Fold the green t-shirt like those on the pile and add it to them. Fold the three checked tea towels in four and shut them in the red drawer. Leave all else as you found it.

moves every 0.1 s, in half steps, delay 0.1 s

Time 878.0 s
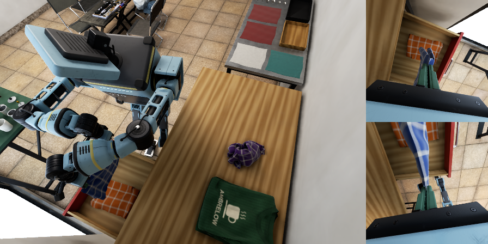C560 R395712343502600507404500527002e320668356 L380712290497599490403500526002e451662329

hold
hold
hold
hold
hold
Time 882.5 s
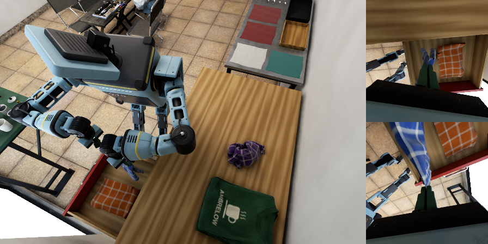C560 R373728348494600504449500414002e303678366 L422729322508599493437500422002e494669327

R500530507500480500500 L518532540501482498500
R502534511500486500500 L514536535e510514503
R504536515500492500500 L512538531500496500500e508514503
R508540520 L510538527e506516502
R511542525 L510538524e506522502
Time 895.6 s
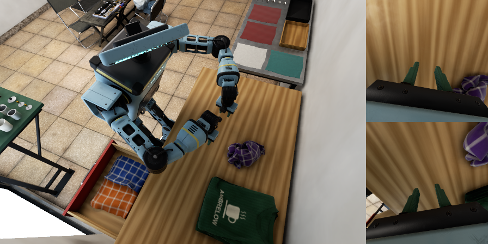C560 R520741358496600494582500443040e465682310 L551741404505600508582500443041e542675476

B500500506
hold
hold
R504496495501504498503 L506496499500506500500
R507494493502508497504 L508494499501514498503
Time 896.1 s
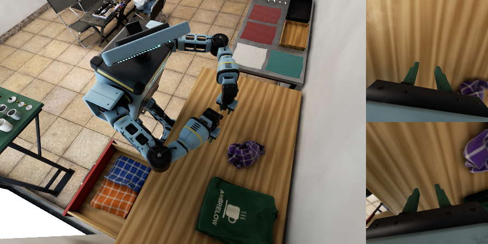C560 R522741360496600494584500445040e468682311 L552741407505599509584500445041e541675479

R511492491502510497500 L511492498501518498500
R513492489502510497503 L514490498501520498503
R514490491504512495500 L515490496500520497500
R515488489504514495503 L515490496500522497503
R515490486505514496500 L518488496501524498500
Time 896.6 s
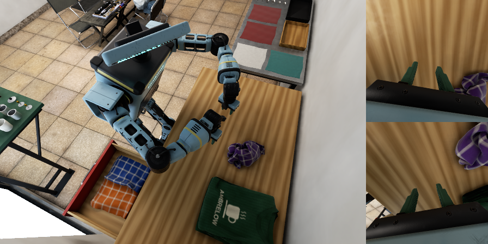C560 R525739358499600497578499437047e467681310 L555739407508599508574499432047e541674478

R515490486505514496503 L518488496501526498503
R518488486504514495500 L516490494501528498500
R519488487505516494504 L519490494501528498504
R521488485505516494500 L520488492501528498500
R519490484504516495503 L520488492501530498503e500486497
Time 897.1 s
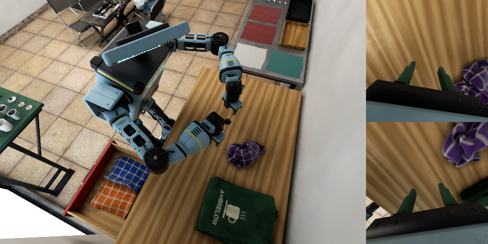C560 R530735354503600501568498427057e466681308 L560736405511599507554499416057e541672477

R522490484505518494500 L520488492500532497500
R523490485505518494504 L523490492500532497504
R522490484505518494500 L523490492501530498500
R523490485505518494504 L521490491501532498504
R524492483506520495500 L521492491500534497500
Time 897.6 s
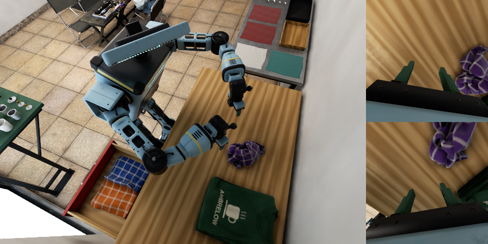C560 R536733349509599504555498416064e465680308 L566733403515599503527499404064e541670476

R524494483506520495503 L523494489501534496503
R524496483506518492500e498492496 L525494489501534496500
R526496482504518491503e495496496 L524494488499534494503
R526494482503518490500e498500499 L522496486497532493500
R526496484501518488503 L523496485496532492500
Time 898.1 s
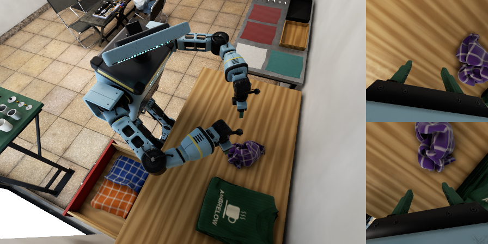C560 R543731344517598507539500408074e464680307 L573731400518598498494499400074e541670475

R527496483501518488500 L523498482496532492500
R527496483503518490500 L522496479496532492505
R527496483503516490500 L520496475496530492500e499496494
R526498484500516490505 L522496476494530491500
R526496484500516490500 L520496475494530491500
